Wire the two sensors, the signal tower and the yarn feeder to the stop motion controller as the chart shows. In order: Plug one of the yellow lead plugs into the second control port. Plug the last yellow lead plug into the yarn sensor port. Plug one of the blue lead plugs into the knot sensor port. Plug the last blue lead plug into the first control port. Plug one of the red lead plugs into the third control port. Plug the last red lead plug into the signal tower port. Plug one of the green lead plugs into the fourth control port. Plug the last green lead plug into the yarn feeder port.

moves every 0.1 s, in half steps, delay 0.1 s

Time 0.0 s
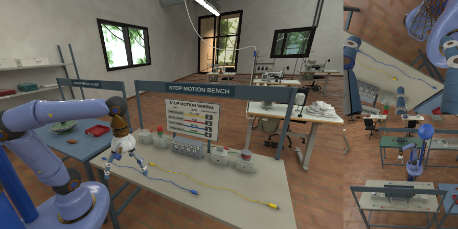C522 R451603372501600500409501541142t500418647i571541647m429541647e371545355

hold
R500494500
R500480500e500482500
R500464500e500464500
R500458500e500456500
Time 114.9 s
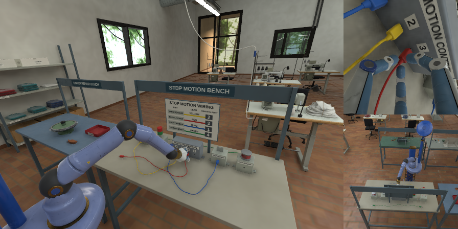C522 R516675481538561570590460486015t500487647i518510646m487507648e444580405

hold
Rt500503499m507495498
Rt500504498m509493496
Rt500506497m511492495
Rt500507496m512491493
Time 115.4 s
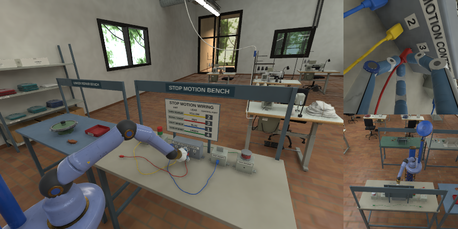C522 R516675481538561570590460486011t500490647i518510646m490506648e443579405

Rt500508495m514490491
Rt500509495
hold
hold
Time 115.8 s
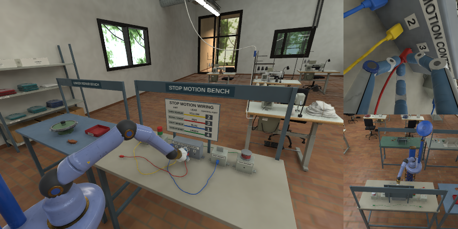C522 R516675481538561570590460486010t500491647i518510646m492505648e443579405

hold
R501500502
R503500505
R504500509
R505498512
R507498514
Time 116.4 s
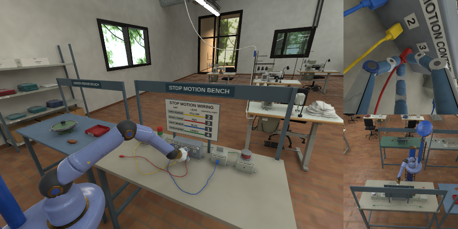C522 R516675481538561570591460486010t500491647i518510646m491505648e444580406

R508498516
R507498520t500502500m503498498
R509498523t500503500m505497497
R509498523t500505500m507496496
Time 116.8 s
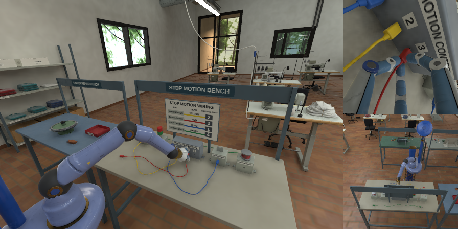C522 R517675482538561569591460486011t500490647i518510646m491505648e444581406

R511498523t500508499m510496494
R510498519t500510497m512495493
Rt500513495m514495493
R512494519
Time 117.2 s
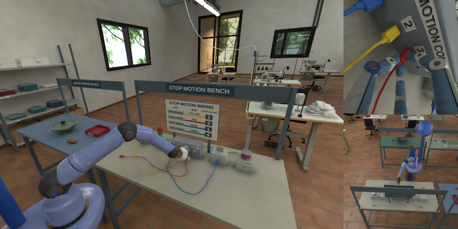C522 R517675483537561569591460486012t500490649i518510646m490505647e444582406

R512494519
hold
R514494520
hold
